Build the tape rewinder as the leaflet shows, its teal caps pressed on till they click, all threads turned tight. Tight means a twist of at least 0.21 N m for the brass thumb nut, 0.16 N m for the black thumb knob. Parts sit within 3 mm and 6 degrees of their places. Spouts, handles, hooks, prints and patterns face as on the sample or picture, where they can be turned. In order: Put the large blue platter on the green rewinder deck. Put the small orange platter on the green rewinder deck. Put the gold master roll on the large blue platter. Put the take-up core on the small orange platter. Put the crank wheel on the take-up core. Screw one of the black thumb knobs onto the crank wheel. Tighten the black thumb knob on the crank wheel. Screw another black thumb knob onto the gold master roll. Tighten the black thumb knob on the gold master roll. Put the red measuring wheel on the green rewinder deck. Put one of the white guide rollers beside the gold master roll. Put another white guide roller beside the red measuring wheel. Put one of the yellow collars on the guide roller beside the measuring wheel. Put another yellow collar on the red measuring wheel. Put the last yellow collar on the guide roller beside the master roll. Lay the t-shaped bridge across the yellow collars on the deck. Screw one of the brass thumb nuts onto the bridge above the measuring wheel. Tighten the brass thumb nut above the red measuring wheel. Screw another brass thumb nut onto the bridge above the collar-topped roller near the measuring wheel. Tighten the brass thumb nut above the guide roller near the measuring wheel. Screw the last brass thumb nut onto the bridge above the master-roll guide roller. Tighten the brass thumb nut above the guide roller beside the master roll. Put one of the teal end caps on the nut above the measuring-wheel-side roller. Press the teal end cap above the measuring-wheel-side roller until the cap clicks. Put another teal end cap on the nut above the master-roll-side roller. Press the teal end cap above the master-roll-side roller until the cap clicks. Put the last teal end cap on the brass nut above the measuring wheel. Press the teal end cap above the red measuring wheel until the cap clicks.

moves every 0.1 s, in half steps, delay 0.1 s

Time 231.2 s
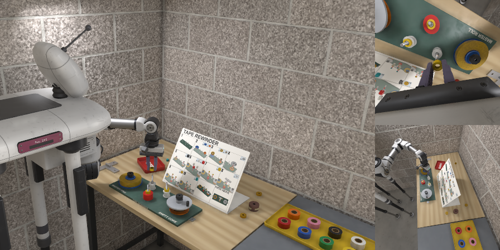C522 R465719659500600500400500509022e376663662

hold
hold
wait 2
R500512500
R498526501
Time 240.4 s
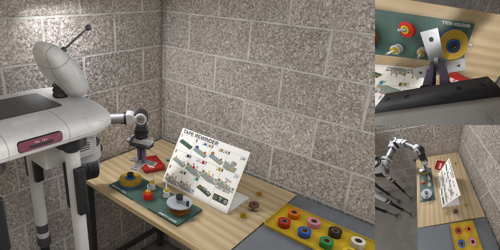C522 R456712664500600500410499545009e368661659

R574504430499536498500
R562506440500528500500
R543504458500518500500
R527502474500512500500
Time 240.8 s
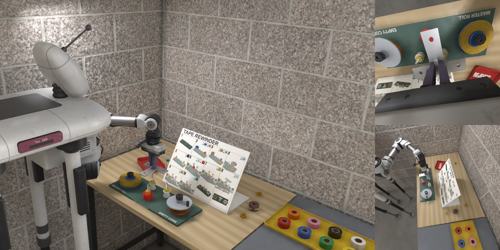C522 R468713652500600500422500563009e379660663

R514500488
R506500495
hold
hold
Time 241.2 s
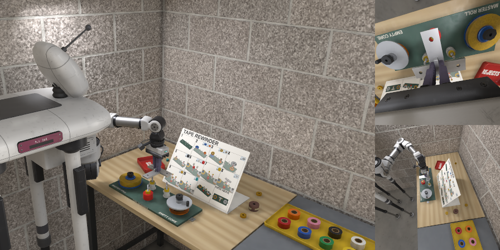C522 R472713648500600500426500567009e384660665

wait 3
R500514500
R498528501
R498544501
R500548503
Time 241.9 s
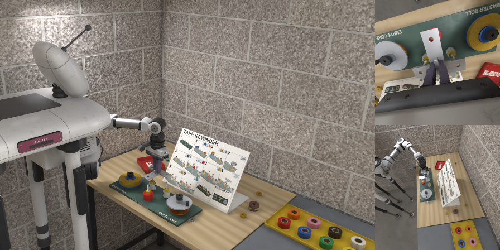C522 R472717648500600500425500567009e384663665

R498544501
R500536500
R500536500
R500540500
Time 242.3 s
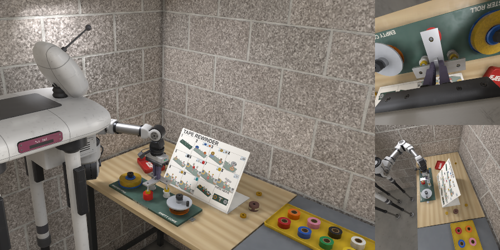C522 R472725648500600500425500567009e384666665

R500536500
R500526500
R500512500
hold
